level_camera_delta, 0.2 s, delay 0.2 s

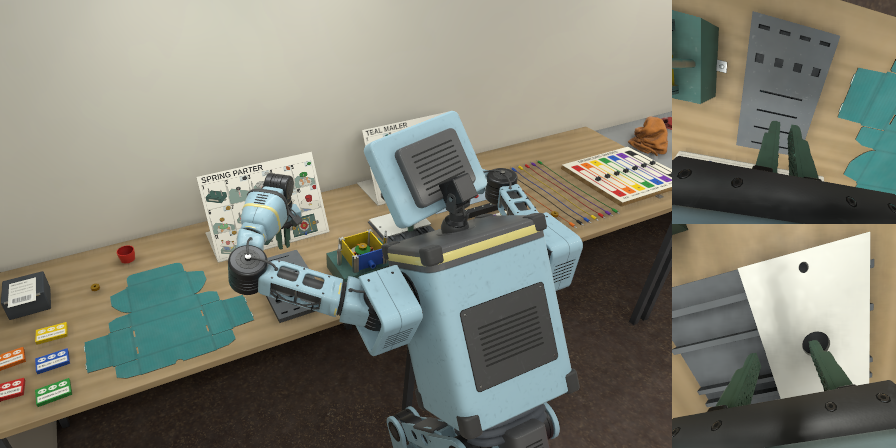R 242 1164 1628, 1 100 0, -41 0 91, 60. L -174 1025 1330, 0 100 -1, -91 0 -41, 12. Base. Camera 2002, -1 58 81, 100 1 0

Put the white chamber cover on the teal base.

R499516501500499500500 L500500500
